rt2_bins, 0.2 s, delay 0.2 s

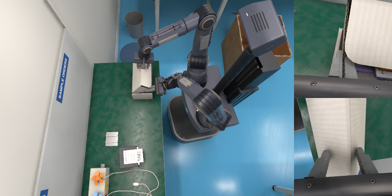R 430 -210 993, 13 -2 -99, 98 -16 13, 50. L 428 -75 919, 85 -11 -51, -11 -99 3, 2. Base. Camera 466 361 1960, -2 -35 -94, -98 19 -5

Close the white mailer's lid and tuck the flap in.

0 128 128 128 128 128 128 138 128 128 128 128 128 128 171 128 128 128
